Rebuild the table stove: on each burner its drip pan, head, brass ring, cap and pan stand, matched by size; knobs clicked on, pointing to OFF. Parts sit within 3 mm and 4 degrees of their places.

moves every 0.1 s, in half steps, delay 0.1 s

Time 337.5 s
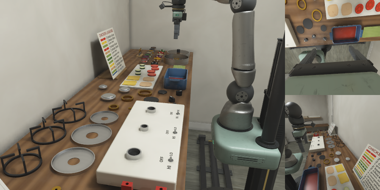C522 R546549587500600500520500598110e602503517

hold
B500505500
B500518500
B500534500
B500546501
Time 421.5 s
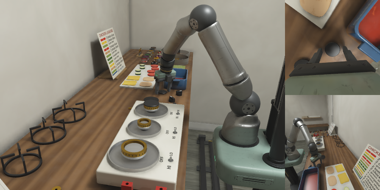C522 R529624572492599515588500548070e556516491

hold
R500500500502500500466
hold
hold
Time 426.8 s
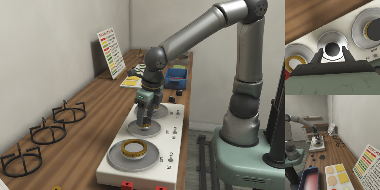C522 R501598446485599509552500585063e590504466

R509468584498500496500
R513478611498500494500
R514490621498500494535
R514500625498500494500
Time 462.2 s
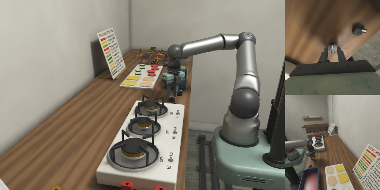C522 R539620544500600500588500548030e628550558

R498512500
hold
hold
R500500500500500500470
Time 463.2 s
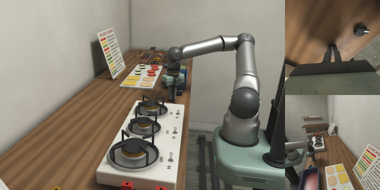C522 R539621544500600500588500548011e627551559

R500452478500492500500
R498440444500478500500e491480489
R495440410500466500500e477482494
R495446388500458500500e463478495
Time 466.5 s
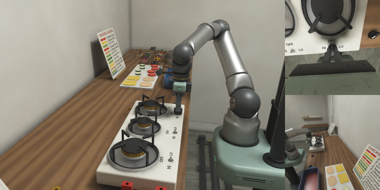C522 R537606478500600500521500598011e591534549

R500530500
hold
R498522500
R498514500
R498506500
R500500500e498504504
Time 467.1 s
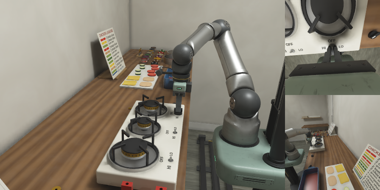C522 R537606478500600500521500598011e591534549

R498498500
hold
hold
R500500500
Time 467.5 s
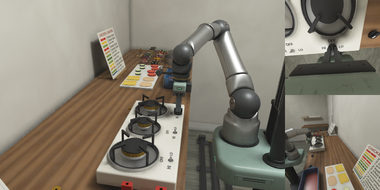C522 R537606478500600500521500598011e591535549

hold
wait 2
R500500500500500500512
hold
hold
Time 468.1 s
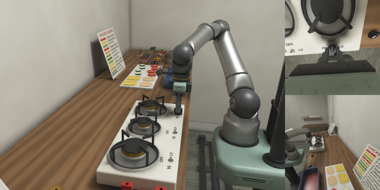C522 R537606478500600500521500598023e591534549

hold
R500494502
R500478504
R502468520500496500500e519512513
R508474554500490500500e537538535
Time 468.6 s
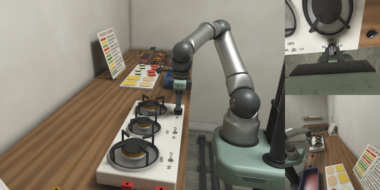C522 R537602480500600500520500598023e593535550

R515488587500486500500e558558552
R519498611500482500500e573572554
R520504621500478500507e582578548
R520510627502478500500e598554524
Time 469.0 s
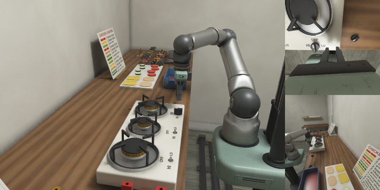C522 R541600502500600499506501600030e609551562

R522514627502478500500e606524498
R522516627502478500500e603506484
R520518629502480500500e588500477
R520520627502480500500e571504478
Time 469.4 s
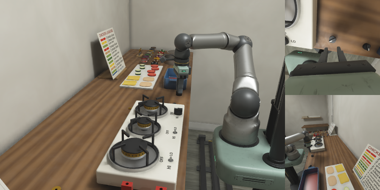C522 R545604530500600499491501600030e630554560

R520524625502478500500e556498477
R520526623502478500500e541506487
R519528613502482500500e527502490
R516530595502484500500e517502493
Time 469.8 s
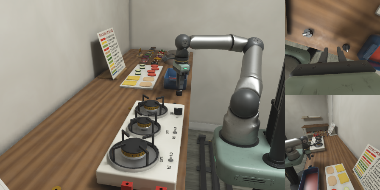C522 R550609556500600499475501597030e640556557

R512528569502488500500e508510501
R505526544502492500500e504516506
R502520524e500512506
R501510508
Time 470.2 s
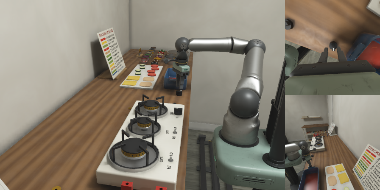C522 R552615567500600500469500595030e642559558

hold
hold
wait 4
R498500498
hold
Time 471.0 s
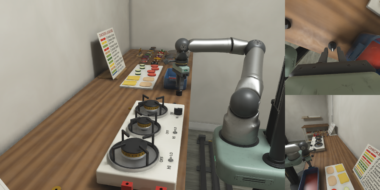C522 R552615567500600500469500595030e641559558

hold
hold
R502512500
R502522500
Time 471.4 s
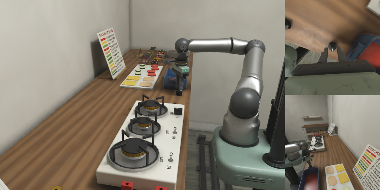C522 R551616567500600500469500595030e641559558

R502524500
R500522500e500492496
R500518502e497482492
R500510500e497482492
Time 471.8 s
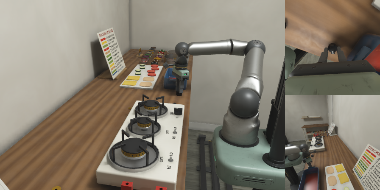C522 R552621567500600500469500595030e641558557

R500506500e500492496
Re500496498
hold
R500498500500500500470
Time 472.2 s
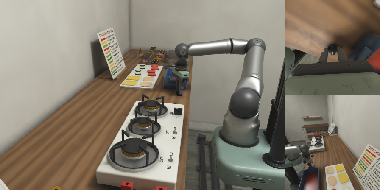C522 R552621567500600500469500595030e641557557

R500500500
hold
hold
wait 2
R499482492500496500500
